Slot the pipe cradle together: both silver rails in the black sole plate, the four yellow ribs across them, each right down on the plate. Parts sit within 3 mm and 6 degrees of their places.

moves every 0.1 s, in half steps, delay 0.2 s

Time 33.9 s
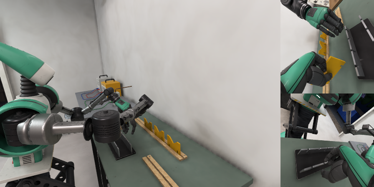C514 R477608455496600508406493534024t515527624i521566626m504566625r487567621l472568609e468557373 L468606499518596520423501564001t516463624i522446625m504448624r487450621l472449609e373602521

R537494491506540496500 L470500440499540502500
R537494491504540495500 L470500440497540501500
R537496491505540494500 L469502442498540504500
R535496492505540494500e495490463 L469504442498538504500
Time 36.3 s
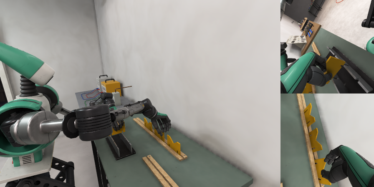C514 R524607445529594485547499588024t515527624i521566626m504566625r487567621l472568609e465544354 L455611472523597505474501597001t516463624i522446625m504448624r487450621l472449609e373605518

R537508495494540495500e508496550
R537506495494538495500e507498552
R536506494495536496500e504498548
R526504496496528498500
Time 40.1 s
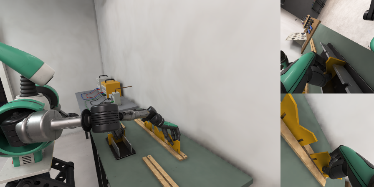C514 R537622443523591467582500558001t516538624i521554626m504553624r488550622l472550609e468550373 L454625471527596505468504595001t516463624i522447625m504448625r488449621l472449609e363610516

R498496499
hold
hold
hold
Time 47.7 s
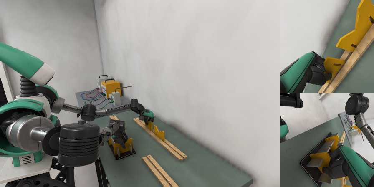C514 R466625445533592521442502581001t515537625i522553626m504552625r487548621l472550609e459551338 L506624509489591539404500471001t515462624i522445626m504446625r488448621l472449610e404590498

hold
Ri497484493m501498499r502495498
hold
hold
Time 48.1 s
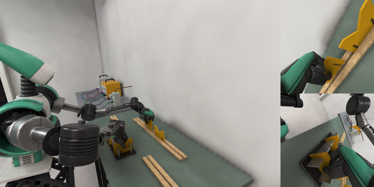C514 R466625445533592521442502581001t515537625i522553626m504552625r487548621l472550609e459551338 L506622509488591539404499471001t515461624i522445626m504446625r487448621l473449610e405589498

Rt500510497i501492497m500499499r500497499 L493490497500504500500
Rt501500500i502499500m499500500r499500500 L485482495500510500500
Rt501499500i502501500m499501500r500501500l500501500 L468470492500520500500
R500498500t501498500i501501500m500502500r500502499l500502500 L458462487500528500500
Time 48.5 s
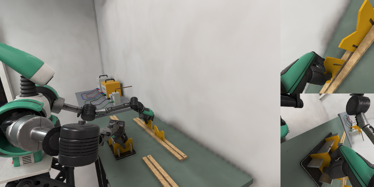C514 R466625445533592521442502581002t514537625i519554626m505553625r487549622l472550609e459551338 L505621508489591539404499473001t516461624i522445626m504446625r487448621l473449610e405590499

R501490498t500498500i501502500m500503500r500502499l500503500e499490502 L449456486500534500500
R501478498t500498500i500503500m500503500r500503500l500504500 L447456482500538500500
R501462498503502499500t500493499i500510499m500508500r500508500l500511500 L444456479500540500500t501480492i498513494
R501450498500504500500t500492499i500512498m500510500r500514500l500515500 L445462477500540500500
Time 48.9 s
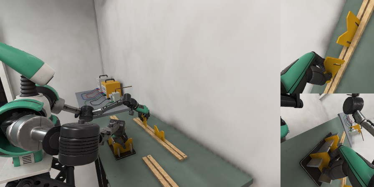C514 R466624445533592521442502581007t515534625i521557627m504555625r487551621l473552609e459550338 L497614506497591540400500493001t516461624i522445626m504446625r487448621l473449610e398594506

R514444493500508500500t500495499i500508499m500509500 L445468475498538499500
R532450488500516500500t500498500r501508500l500508500 L449472472497538501500e460506534
R549464481500526500500i500499500l500503500 L451476468499540502500
R562474476500534500500 L454480466499540502500
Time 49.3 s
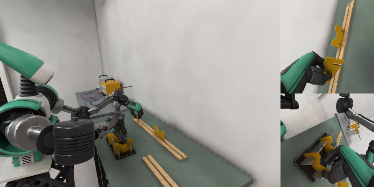C514 R468614444534592520445502583024t515527624i521567625m504566625r487565621l472567609e457547336 L486607502509592539402501520001t515461624i520445625m504446625r487448621l473449609e388598513

R569482474500538500500 L456486462497538501500
R570484477502538501500e493490490 L458490457497538501500
R567486483501538498500 L460494453497540501500
R567488489501538498500 L461496451499540502500
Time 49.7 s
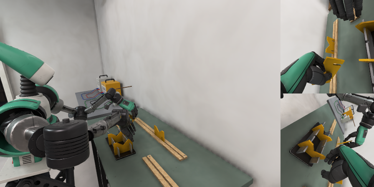C514 R479610440537592513463502593025t515527624i521566625m504567625r488567621l472569609e455546332 L479604496518592536409501542001t515461624i520445625m504446625r487448621l473449609e381599519

R562490493501538498500 L464496448499538502500
R560490499500538500500 L467498443498538499500
R557492506501538498500 L468502439497538501500
R553494513501538498500 L469502437497538501500
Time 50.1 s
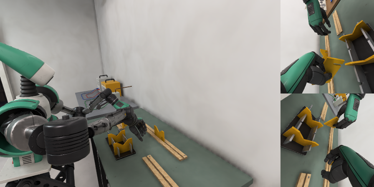C514 R494607437540592502492501600024t515527624i521566625m504567625r488567621l472569609e455544332 L471603484527592528426501567001t515461624i520445625m504446625r487448621l473449609e377600520

R547496522500538500500e522486543 L470504436499538502500
R547498528500540500500e525482556 L471508434499540502500
R542498537501540498500e526486563 L474514433497538501500
R538498546501538498500 L476518436497536501500
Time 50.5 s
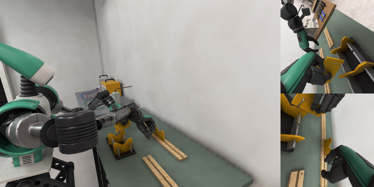C514 R503607439539592493515501599024t515527624i521566625m504567625r488567621l472569609e459543339 L465604473533592520444502583001t515461624i520445625m504446625r487448621l473449609e376601520

R532498554501538498500 L481520450497528501500
R532496561501538498500 L486518463500520500500
R527502565501538498500 L491518481500510500500
R526502569500538500500 L495512491
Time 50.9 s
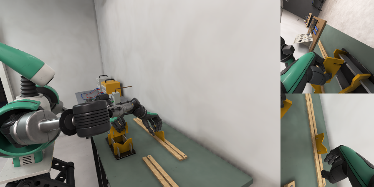C514 R512606448536592482544501590024t515527624i521566625m504567625r488567621l472569609e464541353 L461608459536593510467502594001t515461624i520445625m504446625r487448621l473449609e377604517

R523506574500538500500 Lt500481492r500501500
R522506581501538498500
R519510579499536497500e488516622
R515510573499532497500e479516613
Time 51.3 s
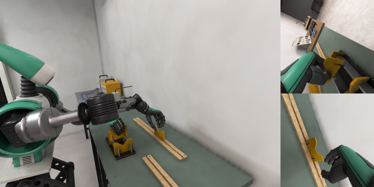C514 R518607462529592473567501575024t515527624i521566625m504567625r488567621l472569609e467541373 L460610457537592510470502595001t515461624i520445625m504446625r487448621l473449609e376605517

R510508555501524498500
R506508536500516500500
R504502515500508500500 L500498500
hold
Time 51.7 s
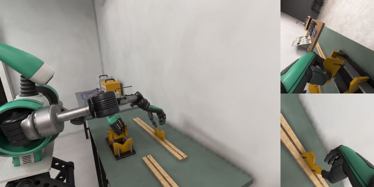C514 R520609475524591467580501559024t515527624i521566625m504567625r488567621l472569609e463545395 L460610458537593509470502595001t515461624i520445625m504446625r487448622l473449609e376604517

R500500500501500498500
hold
hold
R498506499 L500500500
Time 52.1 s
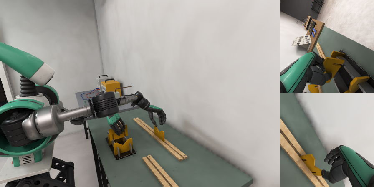C514 R521609477523591466582500558024t515527624i521566625m504567625r488567621l472569609e462546399 L460610458537593509470502595001t515461624i520445625m504446625r487448622l473449609e376604517

R499518497 L501504498
R501536498 L501506498502500501500
R501548498 L501506498503500499500
R498554499 L500508500
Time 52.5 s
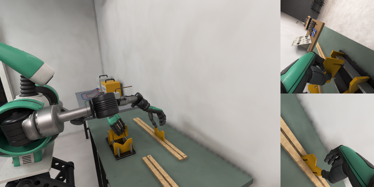C514 R521612476524591466582500558024t515527624i521566625m504567625r488567621l472569609e462547399 L460611458537593509470502595001t515461624i520445625m504446625r487448622l473449609e375604517

R498550499501502498500t500503500i500499500m500498500r500498500l500497500 L500512500
R500540500t500506500i500496500m500496500r500496500l500495500 L498516499
R500530500m500496500l500495500e497510507 L498520499
R500518500t500505500i500496500m500496500r500496500l500494500 L498526499
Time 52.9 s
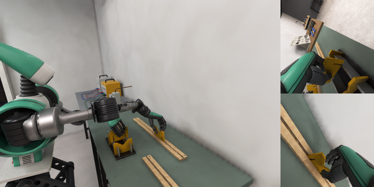C514 R521622476524591467582500557022t515528624i521566625m504566625r488566621l472567609e462552400 L460614458537592511470501595001t515461624i520445625m504446625r487448622l473449609e375605516

R500508500t500504500i500496500m500496500r500496500l500494500 L498528499
R500502500t500504500i500496500m500496500r500496500l500494500 L500526500
Rt500504500i500496500m500495500r500496500l500494500 L498524499
Rt500505500i500496500m500495500r500496500l500494500 L498520499
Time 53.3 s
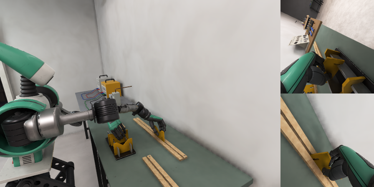C514 R521626476524591467582500557011t515535624i521560625m504560625r488560621l472560609e462554402 L460619458537592511470501595001t515461624i520445625m504446625r487448622l473449609e373607516

Rt500505500i500496500m500495500r500496500 L498516499
Rt500501500i501500500m500495500r500496500 L500514500
Rt500504499i500498500m500499500r500495500 L498514499
Rt501512495i500495498m500499498 L498510499
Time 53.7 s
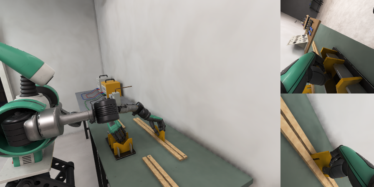C514 R521626476524591467582499557003t515538625i521557626m504555626r488555621l472553610e462554402 L460624457537592510470501595001t515461624i520445625m504446625r487448622l473449609e371608516

Rt502520492i499491496m500497497 L498506499
Rt502521491i499490496m500495497r500497499 L500502500
Rt502520492
R500494500r500496498
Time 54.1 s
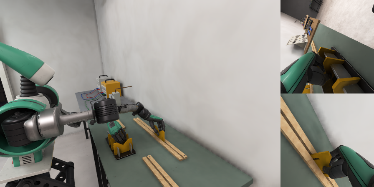C514 R521626476524591467582500557001t515539624i521556625m504555625r488553622l472553609e462554402 L460626457537592510470501595001t514461624i520445625m504446625r487448622l473449609e370608516

R500488500r501496498
R500480500500500500500m501496498 Lt501481493i500514495r501503499
R500476500
R500478500
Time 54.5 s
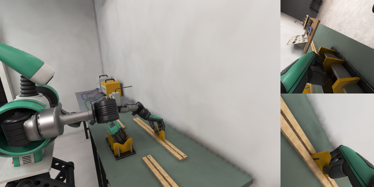C514 R521625476524591467582500557001t515539624i520556625m503554625r487552622l472553609e462554401 L460626457537592510470501595001t514461624i520445625m504446625r487448622l473449609e370608516

R500482500
Rt500519493i500489496r500499499
hold
hold
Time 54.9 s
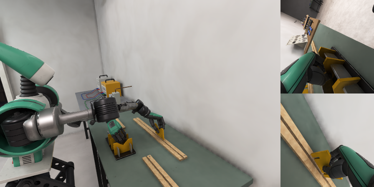C514 R521621476524591467582500557001t516540624i520557625m504554624r488551621l472553609e462552401 L460626457537592510470501595001t515462624i522446626m504447624r488448622l473449609e370608516

R495490491499496502500 Lt500485495i498510496m500502499r500502499
R492484479499490502500 Lt500495499i499503499m500501500r500501500
R489470457500480500500 L498500499t500501500i500499500m500499500r500499500l500499500
R485462442502470501500 L498498499t500501500i501499500m500499500r500498500l500498500
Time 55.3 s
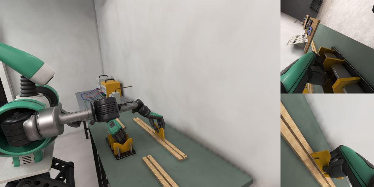C514 R520621475524591466581501559001t516540624i521557626m504555625r488552621l472553609e462552400 L460626458537592510470502595001t515462625i521445626m504446625r488448622l473449609e370608516

R479456431502464501500e519458388 L500492500t500502500i501498500m500498500r500498500l500497500
R474456428501462503500e509462385 L500482500t500502500i501498500m500497500r500497500l500497500
R467460432499462502500e500470390 L499462502t500505500i500494500m500494500r500493500l500494500
R467464438499460502500e493478396 L497448505t500508499i500490499m500490500r500492499l499487500
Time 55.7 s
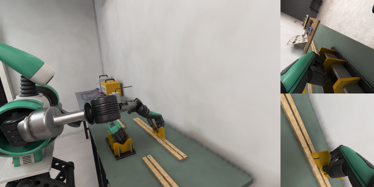C514 R517614464530591473567500574001t516540624i521557626m504555625r488552621l472553609e466545382 L460625458537592510470501595006t515465625i522443626m504445625r488446622l473447609e370608516

R463470446499460502500e488482406 L497440521501496503500i499492499r500491500l500487500
R463472452501460503500 L497440540501488503500i499496500r500492500
R456474462501460503500 L496446566498482504500l500496500
R451478473499460502500 L495456588498476504500t501503500i500498500m500497500r500496500l500496500
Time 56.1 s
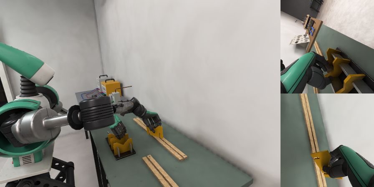C514 R511607452536592482545500589001t516540624i521557626m504555625r488552621l472553609e465540361 L460615460536593512468501595023t514472624i521434625m504435625r488437621l472434610e373606517

R445484486499460502500t499518492m500496499 L493462600498472504500t500508501i500492500m500492501r500492500l500492500
R443488496499460502500 L493466607498472504500t500513501i500487500m500487501r500488500l500488500
R436492506499462502500 L493472607497472505500t500513500i500487500m500487500r500487500l501490500
R431494517499462502500e494494489 L494476605497472505500l500492500
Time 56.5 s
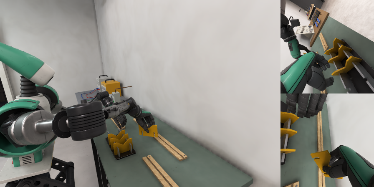C514 R501604448538592492519501598001t515540624i521557626m504555625r488552621l472553609e462540348 L459606478532593516452501588034t515477625i521429625m504429625r488428622l472426610e370601523

R425496529499460502500e500492504 L494478605498472504500
R423496539499460502500e505492518 L494480605498472504500e474484519
R416498549498462504500e511498529 L494486605498470504500
R415500556499462502500e513498539 L494490605497470505500
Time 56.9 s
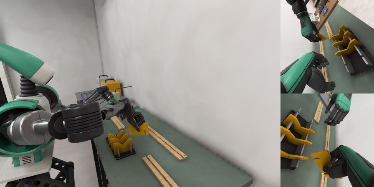C514 R487603452538592502491501600001t515540624i521557626m504555625r488552621l472553609e461539345 L458601500525595520436501577055t515488624i521418625m504418625r488418622l473416610e363597529

R414502562499464502500e514492551 L494492605497472505500
R415502565499464502500e515496558 L494494605497472503500
R414504568501466503500e515500568 L493496600497474501500
R415508571501466503500e512504574 L494498590497476501500
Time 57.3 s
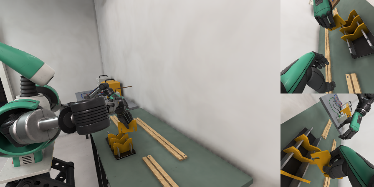C514 R470604464535593511466502594001t515540624i521557626m504555625r488552621l472553609e463538353 L456600521518596522422500563055t515488624i521418625m504418625r488418622l472416610e359594533

R417512570499468502500e510506579 L496500566499482502500
R426514565500472500500e505510579 L498498543499488502500
R439520551500478500500e504512559 L497500521
R457516535502484501500
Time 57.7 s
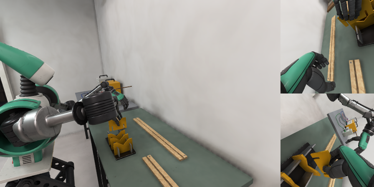C514 R454606479531593518445502584001t515540624i521557626m504555625r488552621l472553609e466538368 L455600537513597522414500550055t515488624i521418625m504418625r488418622l472416610e356591535

R477516516
R491508505
R500504500t498518493i500488495r500499500 L501498498500498500500
hold
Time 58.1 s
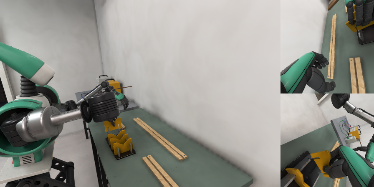C514 R446610485529593521438501578001t515540624i521557626m504555625r488552621l472553609e466541378 L455600539513597522413500549055t515488624i521418625m504418625r488418622l472416610e356591535

hold
Ri499490496r501497499
hold
hold
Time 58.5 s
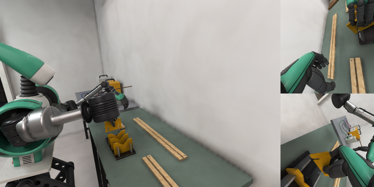C514 R446610485529593522438501578001t515539624i522556625m504555625r487553622l472553610e466542378 L455600539512597522413500549055t515488624i521418625m504418625r488418622l472416610e356591535

hold
R501498498
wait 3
R498498499
R498500499503504499500
R498502499503508497500
